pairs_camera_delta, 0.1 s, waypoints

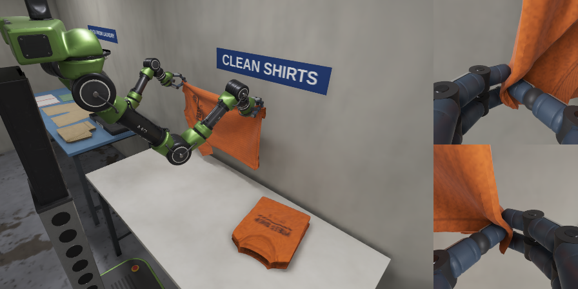R 205 -183 1252, 60 -13 79, 17 -94 -29, 0, tips 0 -8 143, 12 5 145, -12 5 146. L -211 -400 1637, 79 -4 62, -22 92 34, 0, tips 0 10 144, 12 -4 146, -12 -4 146. Base. Camera 1017, -1 -87 -50

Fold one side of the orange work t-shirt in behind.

R: position x=+15 y=-3 z=+5 rotation rx=-0.3 ry=+0.0 rz=+0.0 grip=+1 thumb thumb_x=+0 thumb_y=+23 thumb_z=-14 index index_x=+0 index_y=-18 index_z=-10 middle middle_x=+0 middle_y=-19 middle_z=-10 | L: position x=+20 y=-5 z=+9 rotation rx=+0.0 ry=-0.4 rz=+0.6 grip=+1 thumb thumb_x=+0 thumb_y=-24 thumb_z=-14 index index_x=+0 index_y=+18 index_z=-10 middle middle_x=+0 middle_y=+20 middle_z=-11 | base forward=-14 left=-3 turn_left=+0.5
